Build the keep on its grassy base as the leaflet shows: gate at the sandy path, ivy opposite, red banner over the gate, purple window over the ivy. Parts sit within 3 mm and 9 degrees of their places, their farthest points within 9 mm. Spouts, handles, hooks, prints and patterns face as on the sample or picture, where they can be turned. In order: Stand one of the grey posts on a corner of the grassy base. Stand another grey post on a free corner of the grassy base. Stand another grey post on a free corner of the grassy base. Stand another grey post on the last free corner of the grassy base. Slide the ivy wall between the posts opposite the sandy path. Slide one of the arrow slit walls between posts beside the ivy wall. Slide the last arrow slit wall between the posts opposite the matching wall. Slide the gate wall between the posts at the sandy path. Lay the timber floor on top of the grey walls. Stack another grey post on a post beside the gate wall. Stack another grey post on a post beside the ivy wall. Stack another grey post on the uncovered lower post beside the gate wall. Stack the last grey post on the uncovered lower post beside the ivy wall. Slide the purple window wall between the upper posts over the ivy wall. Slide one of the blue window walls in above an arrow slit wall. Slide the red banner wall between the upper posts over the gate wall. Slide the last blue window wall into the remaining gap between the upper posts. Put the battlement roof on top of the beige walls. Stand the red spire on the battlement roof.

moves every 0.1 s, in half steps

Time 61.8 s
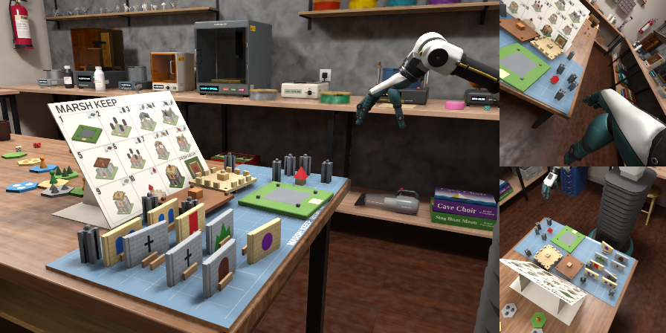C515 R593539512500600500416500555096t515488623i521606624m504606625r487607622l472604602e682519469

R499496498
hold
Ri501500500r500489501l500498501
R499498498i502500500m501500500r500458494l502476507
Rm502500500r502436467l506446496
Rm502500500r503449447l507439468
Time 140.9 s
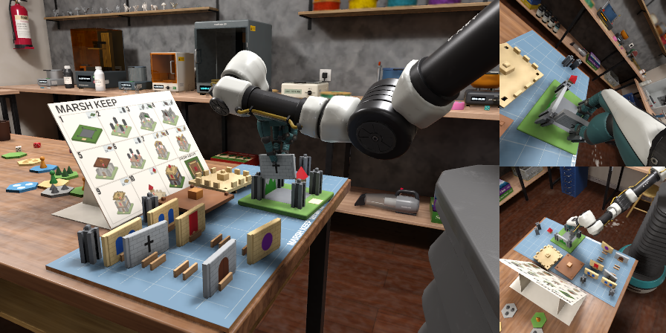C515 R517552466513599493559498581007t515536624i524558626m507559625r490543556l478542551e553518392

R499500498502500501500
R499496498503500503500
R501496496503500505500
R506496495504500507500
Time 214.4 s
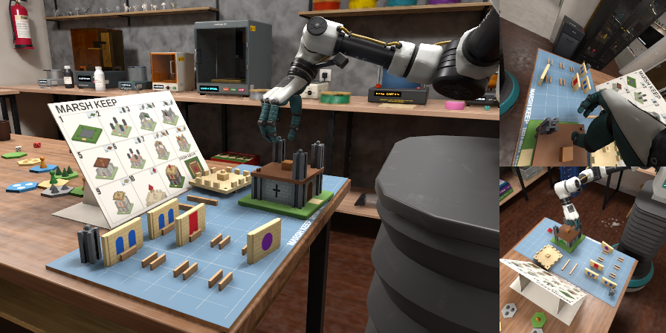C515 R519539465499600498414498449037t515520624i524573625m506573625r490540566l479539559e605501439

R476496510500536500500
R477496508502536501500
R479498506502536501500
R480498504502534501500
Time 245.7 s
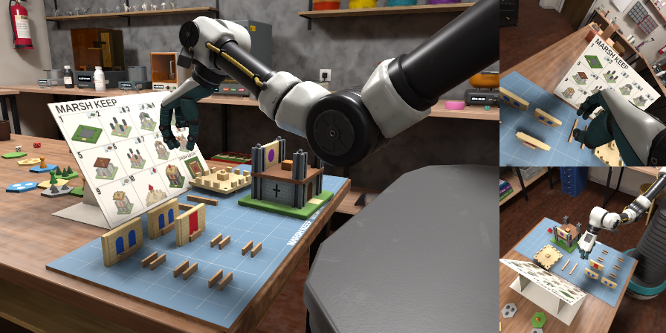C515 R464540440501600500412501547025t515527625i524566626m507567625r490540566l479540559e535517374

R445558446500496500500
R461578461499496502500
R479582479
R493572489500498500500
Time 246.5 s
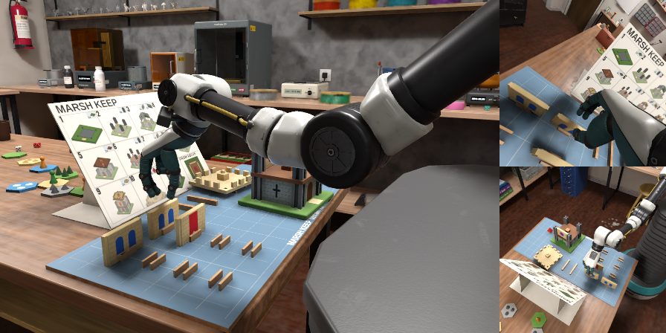C515 R456562433500600500410500544025t515527625i524567626m507567625r490540566l479539559e532522365

hold
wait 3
R501508496
R501520496
R501530496
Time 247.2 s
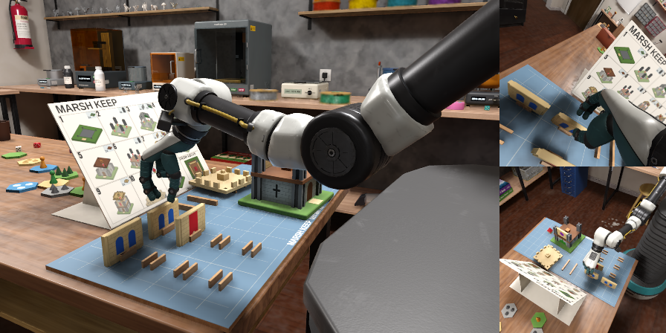C515 R457565433500600500410500544025t515527625i524567626m507567625r490540566l479540559e532522365

R501532498500502500500
R501526496
R501514496500500500500
R501506498
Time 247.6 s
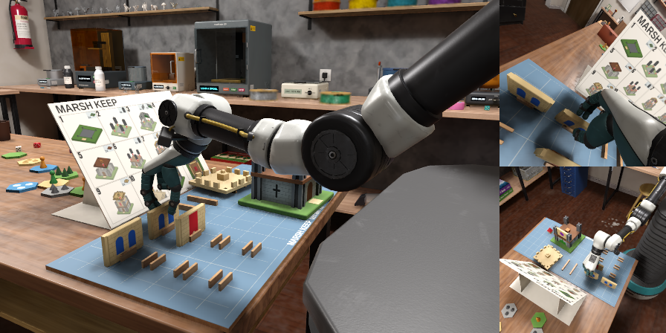C515 R457571433500600500410500544025t515527625i524567626m507567625r490540566l479540559e532523365

hold
hold
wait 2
Rt500506500i500494500m500495500
hold
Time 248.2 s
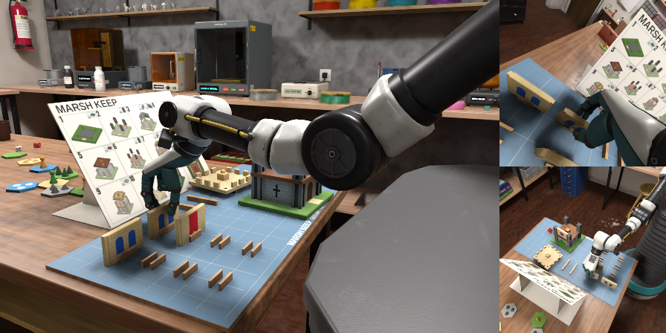C515 R457571433500600500410500544019t515529625i524564626m507564625r490540566l479540559e532523365

Rt500506500i500493500m500495500
Rt500506500i500494500m500495500
Rt500503500i500497500m500497500
Rt501507497i499495498m500496498
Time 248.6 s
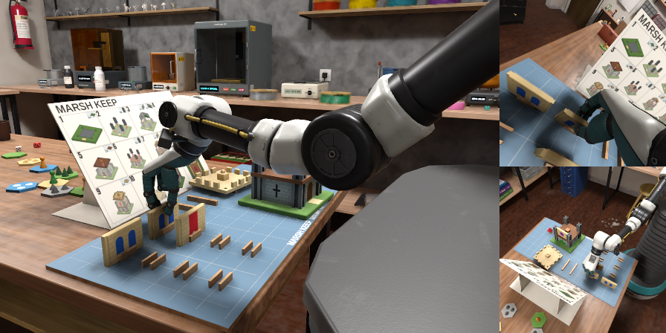C515 R457571433500600500410500544010t515534625i524559626m507559626r490540566l479539559e532523365

R501492496t501513495i499493497m499495497r500500497l500500497
R501474496
R501452498502502501500t501514495i499492497m499494497r500500497l501500497
R511442505502514501500t502518494i498490497m500493497r500500497l501501498
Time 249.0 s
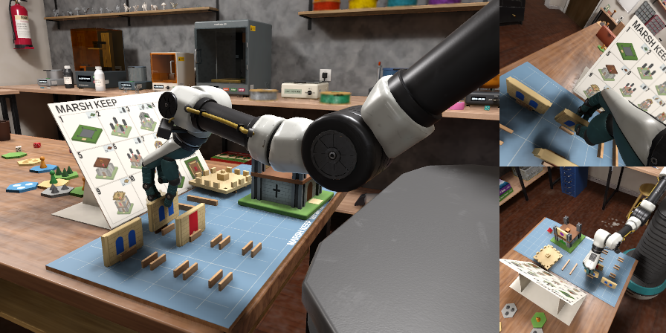C515 R457566433500600500411500546007t515536624i524557625m506558625r490540562l479540556e532523365

R526446512502526499500t502518493i498490496l501501498
R539452518502532499500t502519493m500492496r500500497l500500498
R542460519502534499500t502517493r500501497l500500498
R544464521501536496500
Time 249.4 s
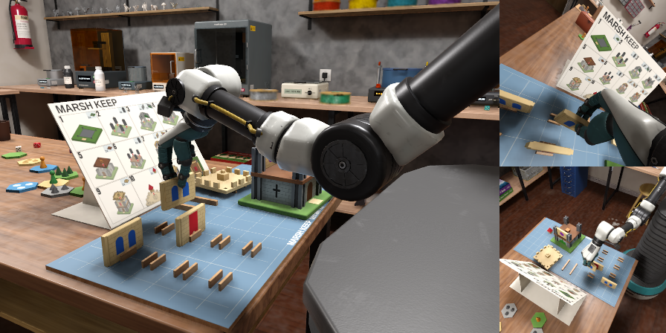C515 R465557437501600502425500566006t515536624i524557625m507558625r490541559l479540553e535525364

R546466522501538496500t502516494i498491497m499493497r500501497l500501498
R546466522503538497500
R546466522503536497500
R546466522503536497500t503517494m500492497r500501499l500501499
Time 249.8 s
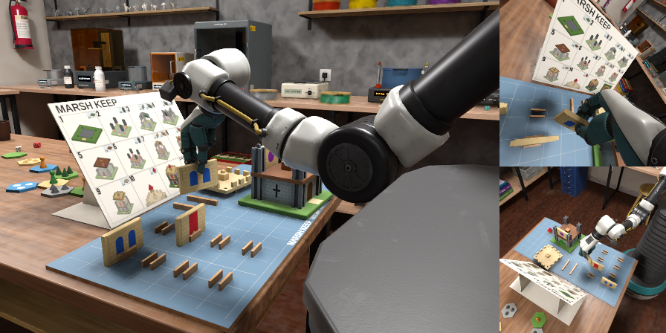C515 R475551443504600502446500584007t515536624i524557625m506559625r490541557l478541552e537526365

R548468522501536496500
R548466522501536496500
R545466524501536496500t502516495m499493497r499501499
R545466524501536496500t502515495
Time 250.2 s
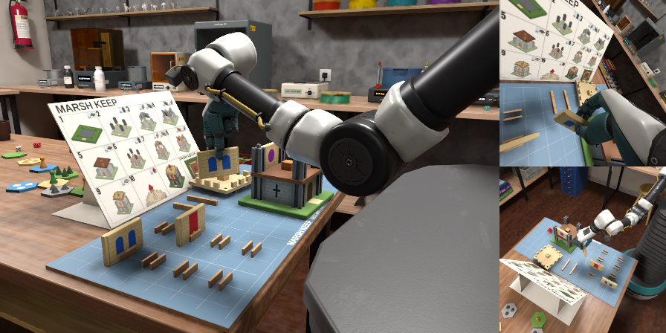C515 R485545449507600501471501596007t515536624i524557625m507558625r490542556l478542551e539525368

R546468522501536496500t502514495i498492497
R548466522501536496500m499494497r500501500
R548466522501536496500t502513496
R546466522501536496500t502512496i498493497
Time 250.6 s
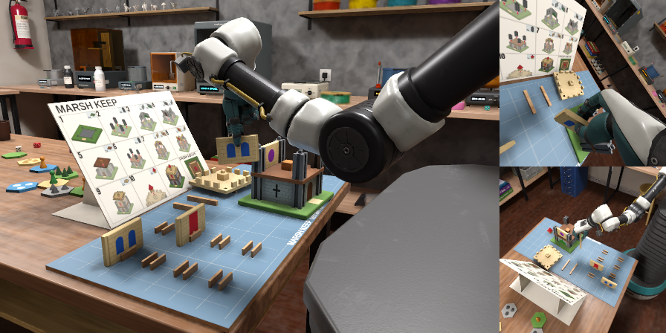C515 R496539454509600500498501600007t515536624i524557625m506558625r490543556l478542551e539522372

R546468522501536496500
R545466524499536496500m500495498
R548468522499536496500
R549466523499536496500t502514495i498492497m500494497
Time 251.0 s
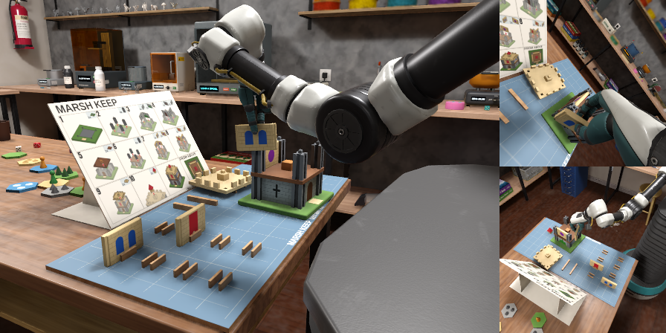C515 R506533459511599497525501597007t515536624i524558625m506558625r490543556l478542551e539517378

R548468522499536498500
R547472524499536498500
R544480521499532496500
R533494514501524498500t501515495i499491497
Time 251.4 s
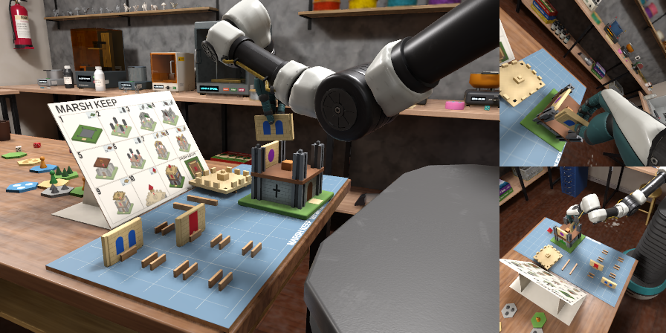C515 R515529465512599493549501587007t515536624i523558625m506558625r490543556l478542551e539511384

R519508506501514498500
R508508500501506498500
R501500498
hold
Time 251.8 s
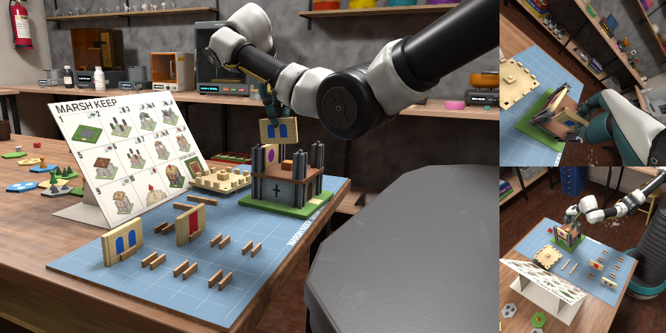C515 R517531466512599492553500585007t515536624i524558625m506558625r490543556l478542551e540510385

hold
hold
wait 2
R501502498501504498500t502514495i499492497
R502508499501506496500
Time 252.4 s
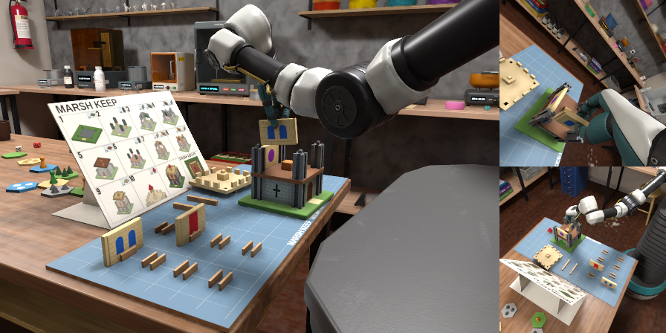C515 R517532466513599492554500584007t515536624i524557625m506558625r490543556l478542551e540510385

R501510498
R501510498
R501508496
R501502498
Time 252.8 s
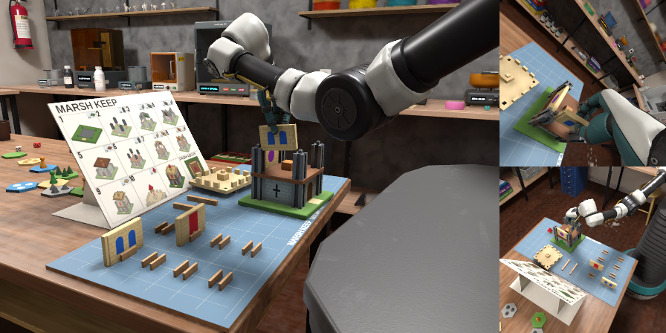C515 R517535466514599492555499584007t515536624i524557625m506558625r490543556l478542551e539510384

R499498498
R499496498501500502500
R501496496503500505500
R503496497504500507500
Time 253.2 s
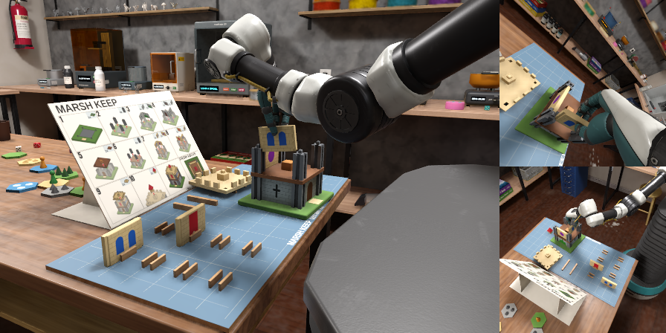C515 R517536466511599493555499584007t515536624i524557625m506558625r490543556l478542551e540511384

R506498493505500510500
R509500492507500511500
R509502492507500511500
R506504493507500511500
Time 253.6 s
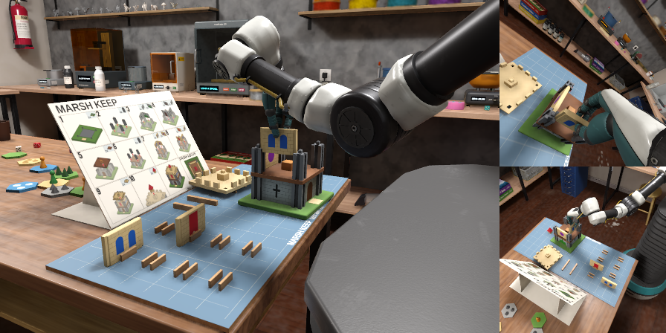C515 R518537466503600498555500584007t515536624i524557625m506558625r490543556l478542551e545516383

R504514495
R501528496
R501542496
R501548496
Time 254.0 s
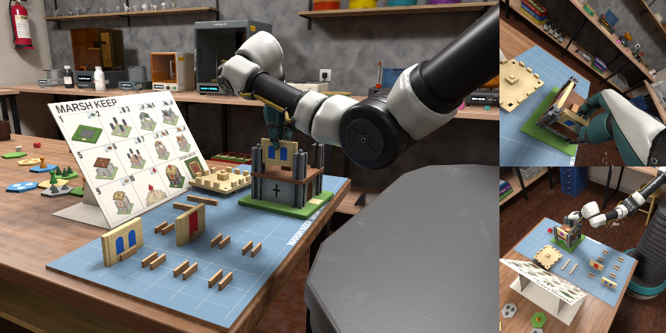C515 R518545465502600499555499584007t515536624i524557625m506558625r490543556l478542551e548520381

R501534496
R501518496
R501506498
R499500498
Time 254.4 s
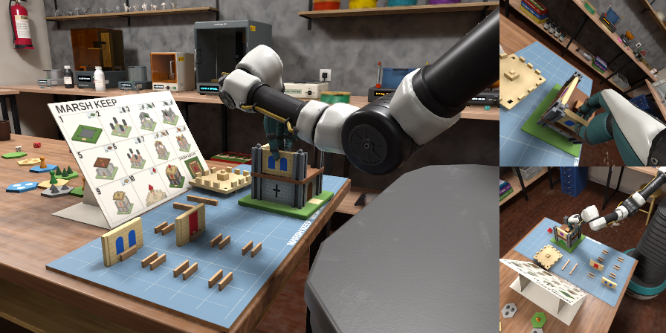C515 R518550465502600500555499584007t515536624i524557625m506558625r490543556l478542551e548521380

hold
hold
Rt501511497i498494498m500495498
R501494496t500504499i499498499m500498499
R501488496t500499500i500501500m500501500
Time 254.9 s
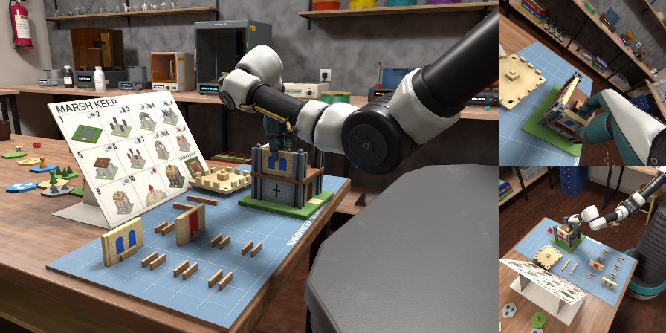C515 R518550465502600499555499584008t515535624i524558625m507559625r490543556l478542551e548521380

R501480496t500497500i501503500m500503500
R501462498t500495500i501505500m500505500
R499450496500498500500t500493500i500508500m500507500r500498503l501498502
R488460486500486500500i499506500m500505500r500499503l500499503
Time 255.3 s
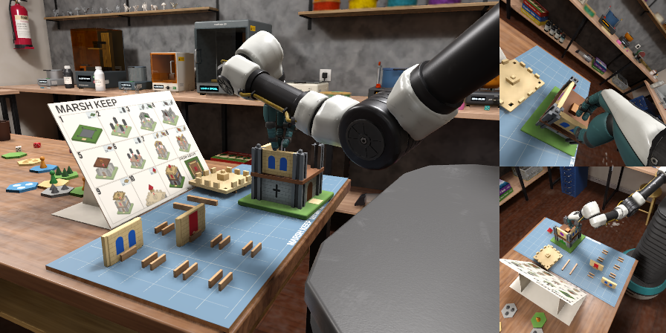C515 R518543465502600500553499585020t515529624i525565625m507565625r490542557l478541552e548520381

R474476474500472500500i499503500r500498506l501498505
R466488467500466500500t500499500r500500504l500499503
R463496464500464500500r500499503l501498503
R461502463499464502500r500500502l501499503
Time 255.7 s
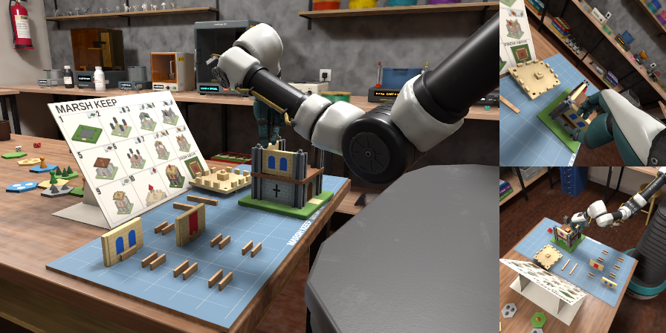C515 R510541458502600500530499595024t515527624i524566625m507566625r490541562l479539557e548523377

R461504463499462502500r500500502
R461504463500462500500r500500502
R462504466502464501500r500500502l500500501
R462506466499464502500l500500501
